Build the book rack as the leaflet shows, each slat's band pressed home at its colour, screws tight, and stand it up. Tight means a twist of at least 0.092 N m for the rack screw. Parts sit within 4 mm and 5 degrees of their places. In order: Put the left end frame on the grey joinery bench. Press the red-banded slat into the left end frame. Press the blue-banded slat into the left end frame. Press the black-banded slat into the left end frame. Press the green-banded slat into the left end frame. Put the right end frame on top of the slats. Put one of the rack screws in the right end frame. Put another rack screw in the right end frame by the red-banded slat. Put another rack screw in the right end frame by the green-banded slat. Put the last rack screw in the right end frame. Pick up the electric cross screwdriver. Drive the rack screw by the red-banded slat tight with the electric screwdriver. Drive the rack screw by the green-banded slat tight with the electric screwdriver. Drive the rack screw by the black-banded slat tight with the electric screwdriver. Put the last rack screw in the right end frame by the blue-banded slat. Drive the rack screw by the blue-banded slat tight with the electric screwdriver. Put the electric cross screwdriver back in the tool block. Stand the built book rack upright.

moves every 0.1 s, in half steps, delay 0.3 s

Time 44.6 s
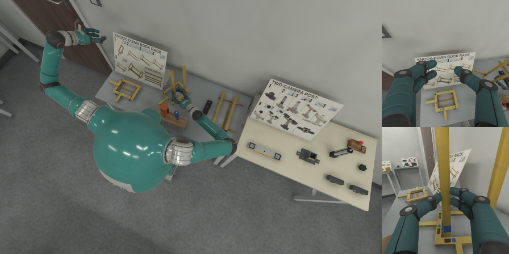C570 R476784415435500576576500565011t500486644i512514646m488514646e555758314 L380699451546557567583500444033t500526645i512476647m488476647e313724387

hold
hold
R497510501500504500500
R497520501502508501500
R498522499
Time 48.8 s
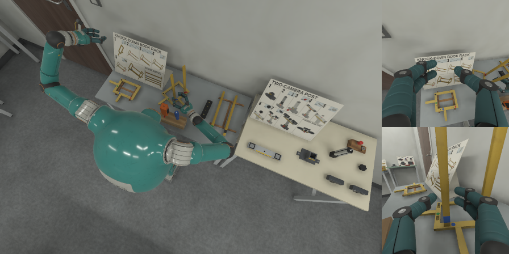C570 R479793410438500578578500562034t500475645i512525646m488525646e553762309 L380699451546557567583500444033t500526645i512476647m488476647e313724387

R546490471498528499500
R550486474498534499500
R553484473496536502500
R556482471495538504500
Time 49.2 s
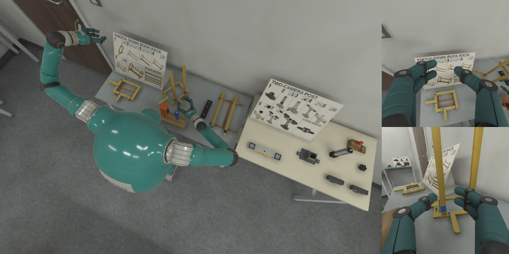C570 R489792402445500583583501555034t500474645i512525646m488525646e557759298 L380699451546557567582500443033t500526645i512476647m488476647e313724387

R561480467495538504500
R565480462494538505500
R566480458493538507500
R569484453493536507500
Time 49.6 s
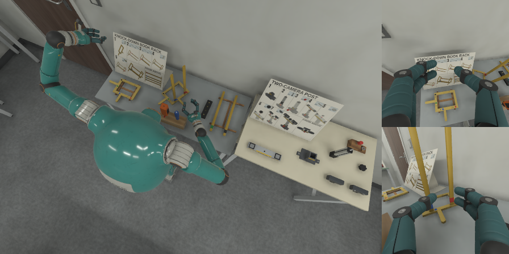C570 R502788396470503595595503530034t500474645i512525646m488525646e544770274 L380699451546557567582500443033t500526645i512476647m488476647e313724387

R571490449490534508500
R575498444484534509500
R574506439480532511500
R571514435479528512500
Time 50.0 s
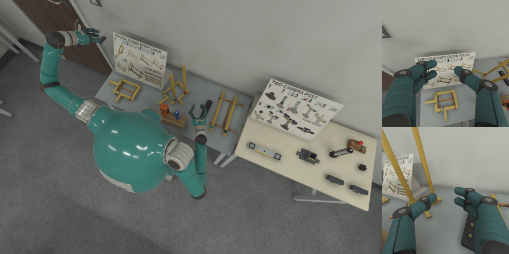C570 R517784386496508600600509503034t500474645i512525646m488525646e513780255 L380699451546557567582500443033t500526645i512476647m488476647e313724387

R571522432477524513500
R569528428475522515500
R567530424476520517500
R559530422478518519500
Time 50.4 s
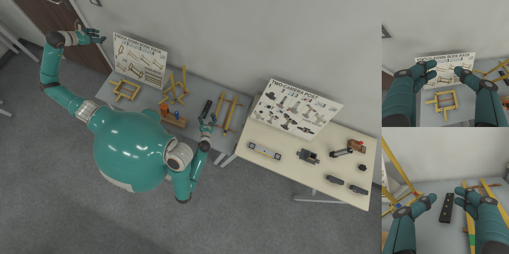C570 R534787372517524596597516479034t500474645i512525646m488525646e493781250 L380699451546557567583500444033t500526645i512476647m488476647e313724387

R552530417481520521500
R546528412484520523500
R542526407487520525500
R534522402492522526500
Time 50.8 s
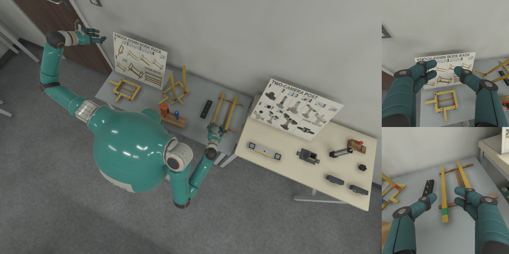C570 R548794355526543586589523462034t500474645i512525646m488525646e491777244 L380699451546557567583500443033t500526645i512476647m488476647e313724387

R526520399496524527500
R514518398500524524500
R504516396502524521500e444452461
R492512395505524518500e435448467
